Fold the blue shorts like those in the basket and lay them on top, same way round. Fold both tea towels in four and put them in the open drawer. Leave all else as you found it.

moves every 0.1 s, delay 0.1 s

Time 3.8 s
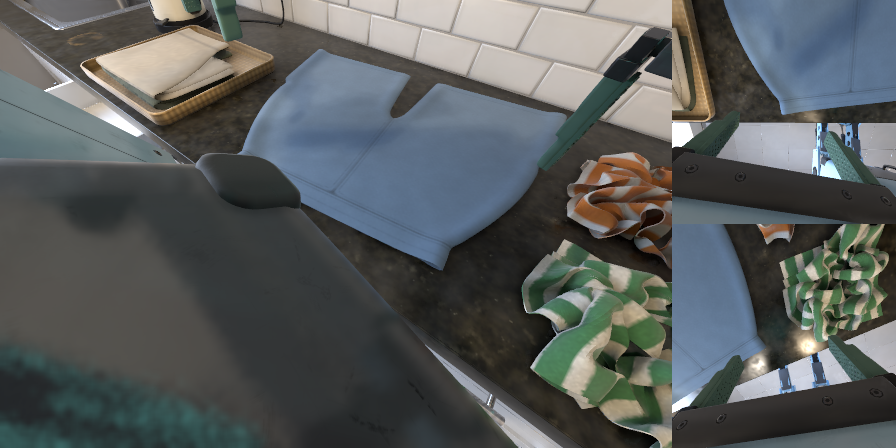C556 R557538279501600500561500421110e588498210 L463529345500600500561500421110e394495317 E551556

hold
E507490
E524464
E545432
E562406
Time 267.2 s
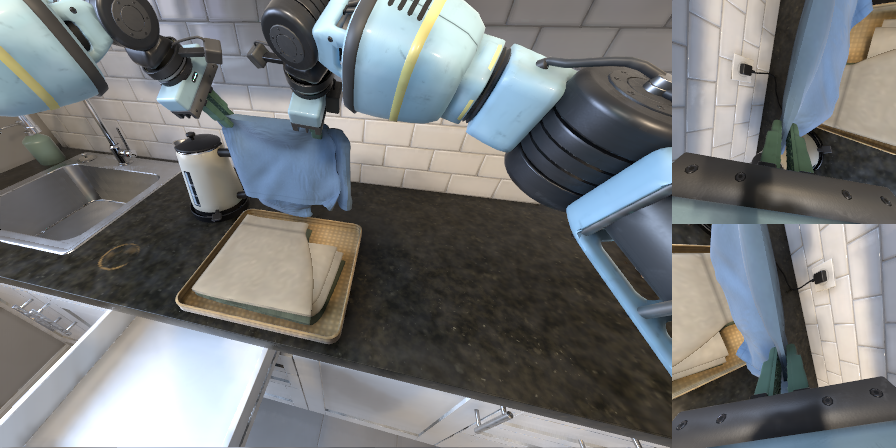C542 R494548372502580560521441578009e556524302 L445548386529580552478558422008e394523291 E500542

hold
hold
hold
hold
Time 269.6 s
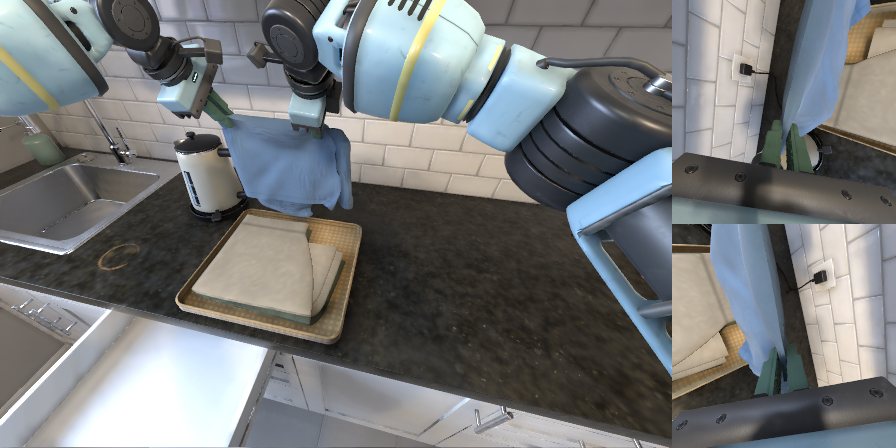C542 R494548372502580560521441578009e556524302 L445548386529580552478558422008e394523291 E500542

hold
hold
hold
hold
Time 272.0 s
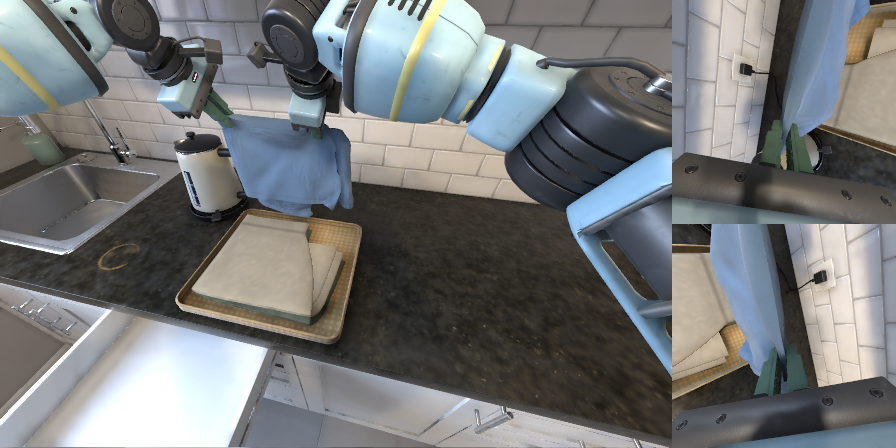C542 R494548372502580560521441578009e556524302 L445548386529580552478558422008e394523291 E500542

hold
hold
hold
hold
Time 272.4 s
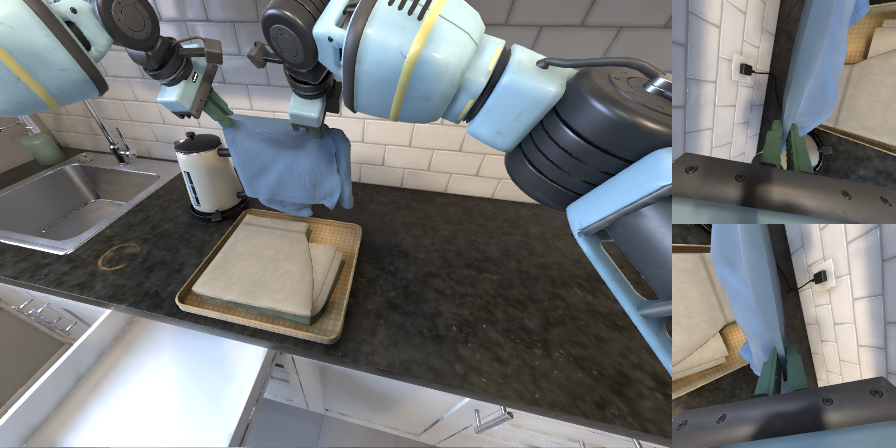C542 R494548372502580560521441578009e556524302 L445548386529580552478558422008e394523291 E500542

hold
hold
hold
hold
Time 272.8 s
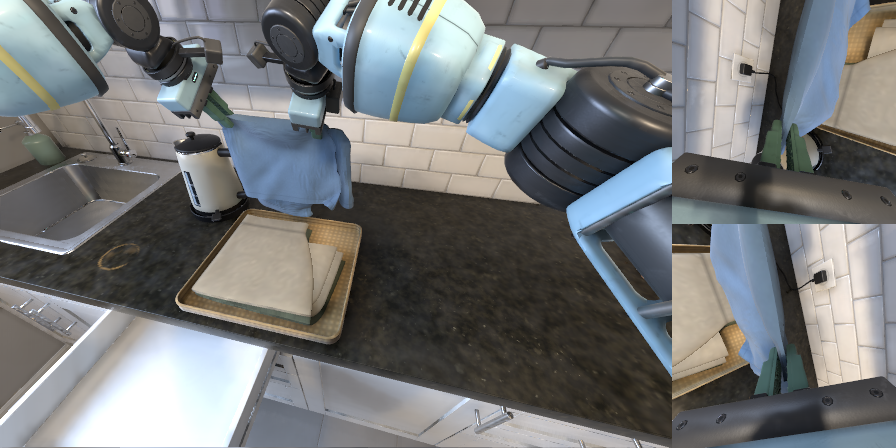C542 R494548372502580560521441578009e556524302 L445548386529580552478558422008e394523291 E500542

R499503500 L499503500
R498507500 L498506501
R498510499 L497509500501499499500
R498510498 L497510499
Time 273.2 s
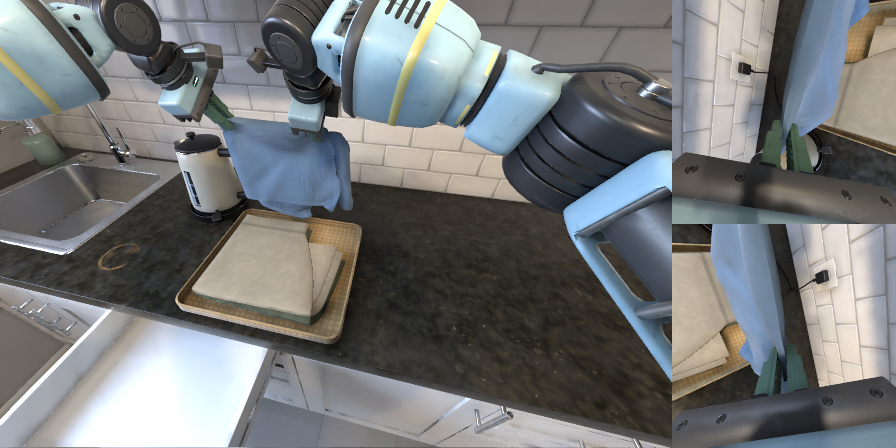C542 R493550372502580560521441578009e556525302 L444550386529580552479559422008e393524291 E500542

R499511498 L497511498501500500500
R499512498 L498511498
R499514496 L498514497
R498515494 L498516495
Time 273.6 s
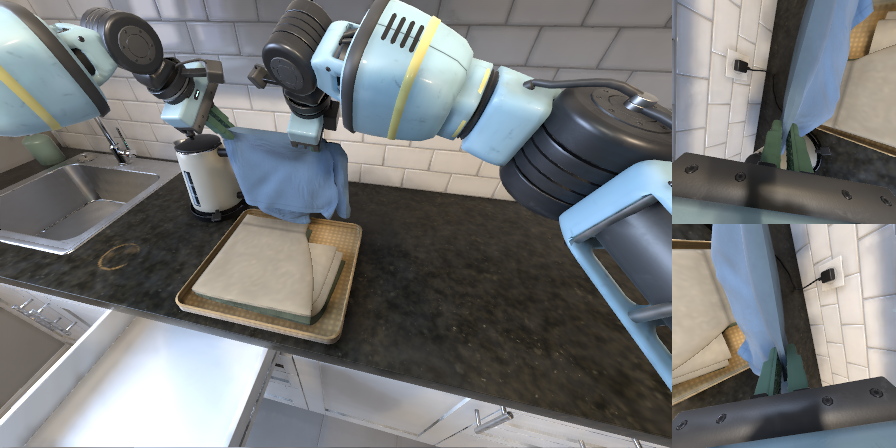C542 R492556371502580560521441578009e557528303 L443556385529580553479559422008e390527290 E500542

R498517492 L498517492
R498518490 L497518489e489503493
R497520487499500500500 L497520488
R497521486e506506501 L497520487
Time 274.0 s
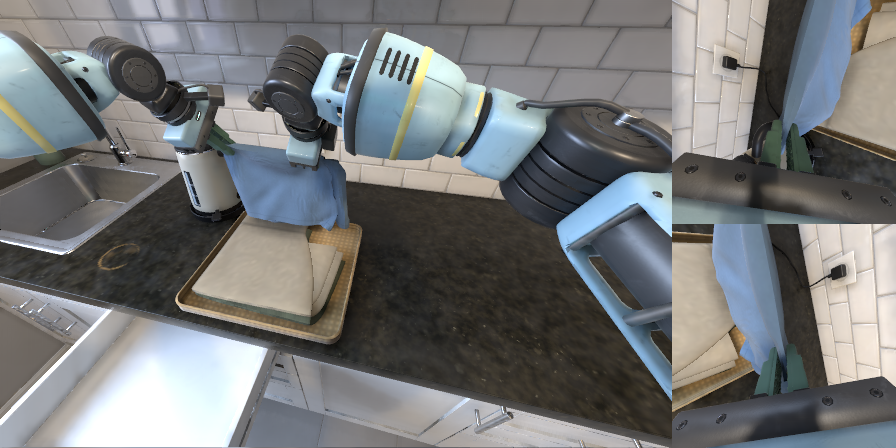C542 R491564367502580560522441578009e559532304 L442564381529580553479560423008e386530287 E500542

R497522486 L496523486
R497521486 L496521485
R497520485 L496520485
R496519484 L496520485
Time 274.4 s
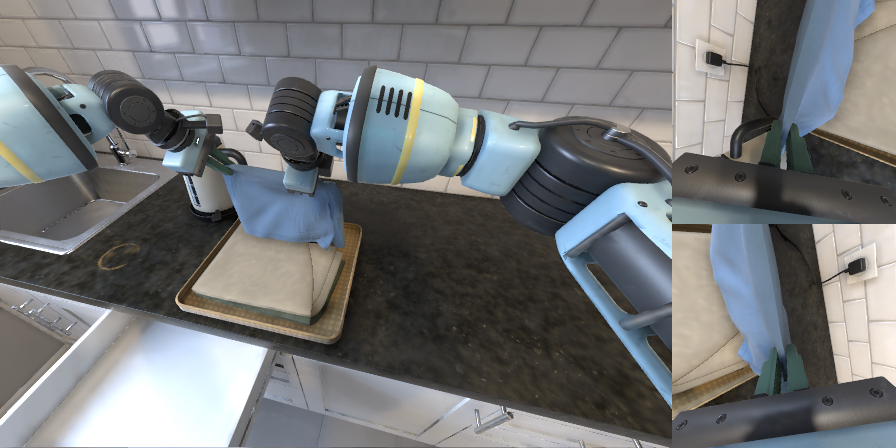C542 R490574361502580560522441578009e561535304 L441573375529580553479560423008e380534283 E500542

R496520483501500500500 L496520484501500499500
R496521482 L495520482
R495520482 L494521481
R495519482500500499500 L495519483
